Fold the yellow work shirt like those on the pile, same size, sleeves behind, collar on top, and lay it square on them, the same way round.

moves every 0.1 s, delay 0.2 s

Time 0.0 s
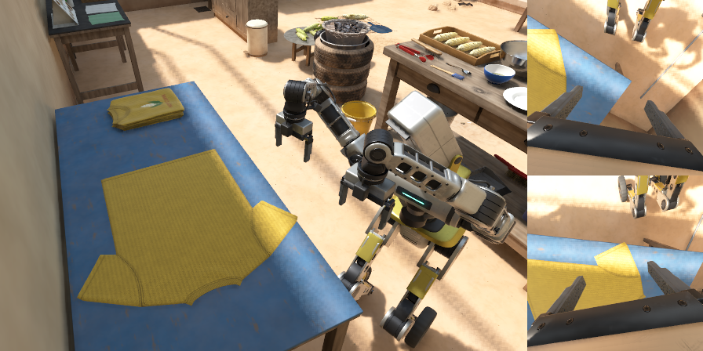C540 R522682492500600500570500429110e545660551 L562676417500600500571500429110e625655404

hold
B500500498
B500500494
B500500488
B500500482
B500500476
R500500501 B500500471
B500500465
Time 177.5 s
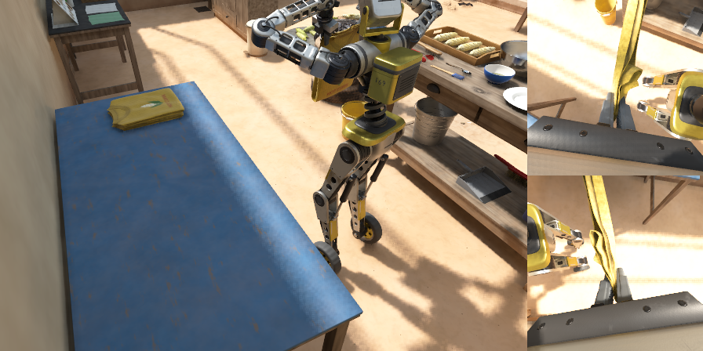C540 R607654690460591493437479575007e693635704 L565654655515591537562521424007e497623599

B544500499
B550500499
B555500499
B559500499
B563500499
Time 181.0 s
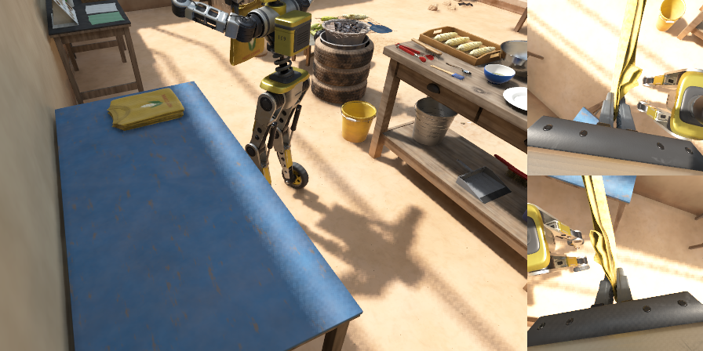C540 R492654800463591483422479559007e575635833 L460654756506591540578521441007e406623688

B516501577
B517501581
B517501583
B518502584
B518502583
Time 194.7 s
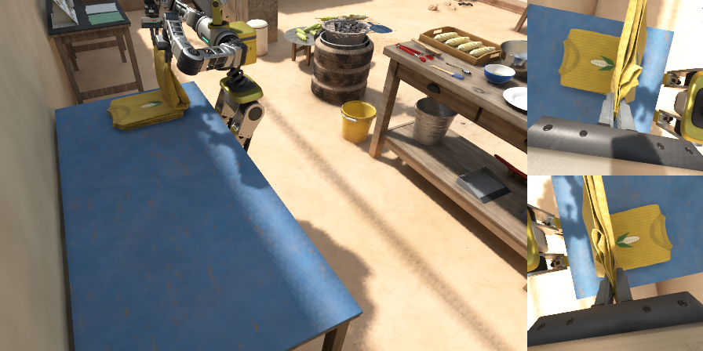C540 R361679713504592462411486456007e368653801 L385679664472592526588514545007e429645586

R488510495501500498500 L489510494501500498500
R488511494 L488511494501500498500
R488511494501500499500 L488511494501499498500
R489511494501500498500 L489512494501499498500
R488512494501500498500 L489512494501500498500
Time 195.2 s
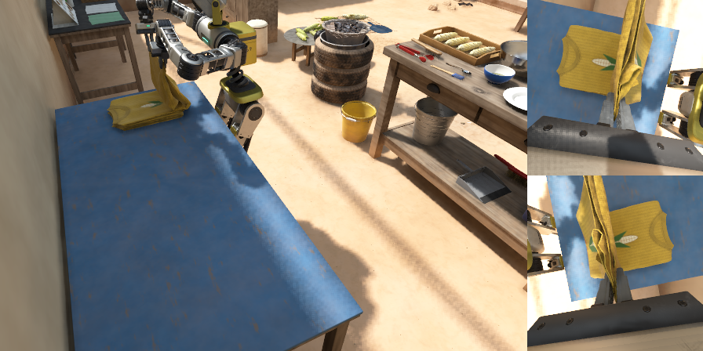C540 R355684710507593463411489455007e365653798 L380684661475593528589511544007e428650585

R489512495501500498500 L488511494
R490511495 L489511494501500499500
R491509496501500499500 L491510495501500498500
R492508496501500499500 L493508496
R494506497 L495506498
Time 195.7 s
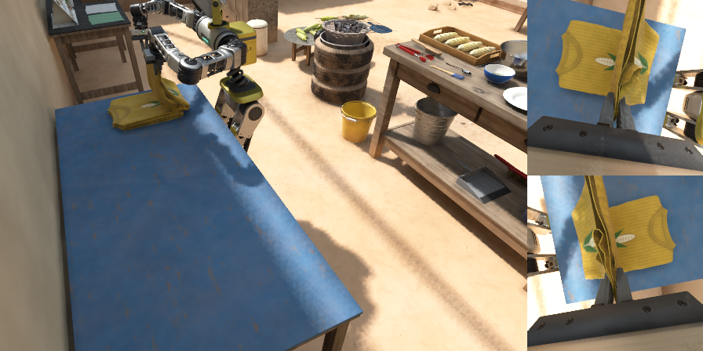C540 R349691707511593465411493455007e361654794 L373691658478593529589507545007e427654585

R496504498500500499500 L496504498
hold
hold
hold
hold
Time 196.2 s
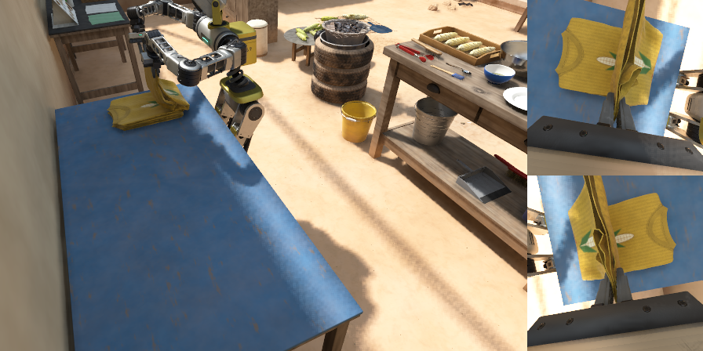C540 R346693705512593466411495455007e359654793 L371693657479593530589506545007e426656585

L500500500
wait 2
R498501499 L498501499501500499500
R495501498 L495501497
R492503496501500499500 L492502496501499498500
R490504495501500498500 L490503495
R488505494501500498500 L488505494501500498500
R486505493501500498500e493497490 L487506493
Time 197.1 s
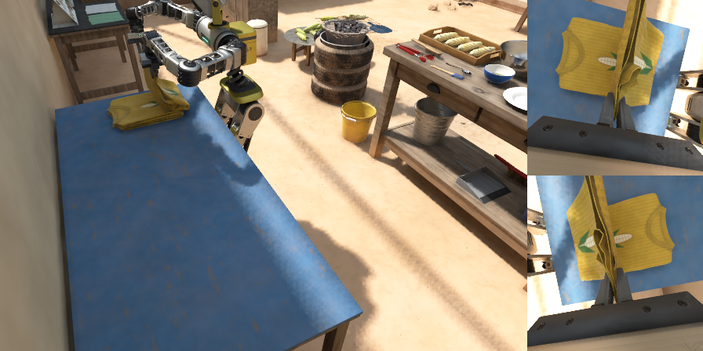C540 R344694704512593466411495455007e358654791 L369694656480593530589504545007e426657586

R486506493501500498500e493496489 L486507493501500498500
R486506493501500498500 L486507493501500498500
R487508494501500498500 L487507493501500498500
R487509494501500498500 L488508493501500498500
R488509494501500498500 L488509494501500498500
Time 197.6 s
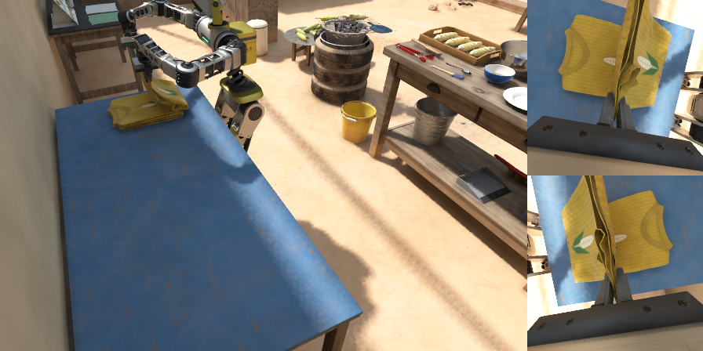C540 R337697701516593468411500455007e354653785 L362697652484593532589500545007e423659587

R488509494502500498500 L488510494501499497500
R488510494502500498500 L488510493501499497500
R488511494501500498500 L488511493501500498500
R489513494501500497500 L489512494501500498500
R489513495501500497500 L489513495501500497500
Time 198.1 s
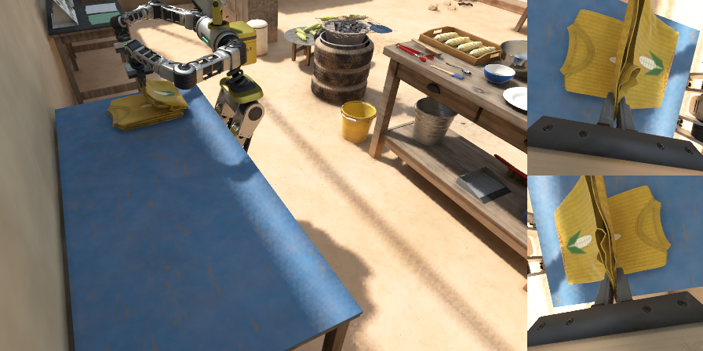C540 R331702697520593470411505455007e351655779 L355702649488593534589495545007e420662590

R490512495501500498500 L490512495501500498500
R492510496501500499500 L492511496501500498500
R494508497501500499500 L495508497
R496506498 L496506498501500499500
R498503499
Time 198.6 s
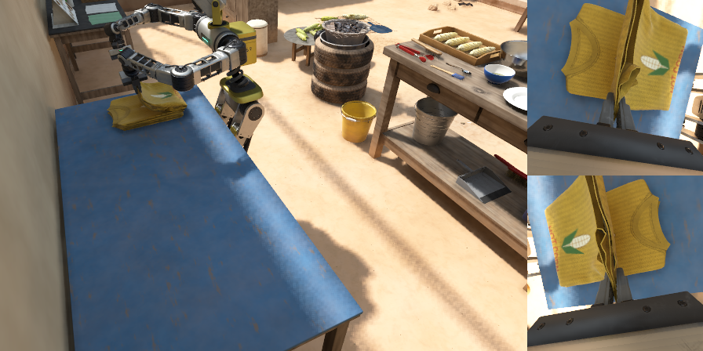C540 R325708695524593472411509455007e348657773 L349709646492593536589491545007e417665592

hold
hold
hold
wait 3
R498501499500500499500 L498502498
R495503498 L496504497500500499500
